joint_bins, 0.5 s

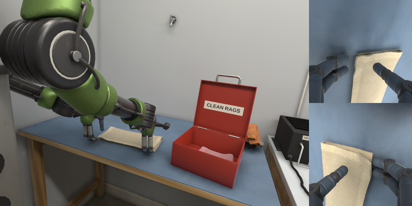R joints 4 -26 91 86 -18 81, 399 -193 35, 42 7 -90, -85 -31 -42, 44, tips 0 -32 146, 12 30 146, -12 29 147. L joints -55 -19 86 -76 -53 -72, 362 45 35, 44 -5 -90, 89 13 43, 43, tips 0 31 145, 12 -28 146, -12 -29 146. Torso joints 798. Base. Camera -257 -481 397, 89 38 -25, 41 -91 7

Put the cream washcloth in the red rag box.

134 116 142 121 122 133 91 128 128 128 128 127 128 128 128 128 111 121 141 135 111 126 89 128 127 128 128 128 128 128 128 128 128 128 128 128
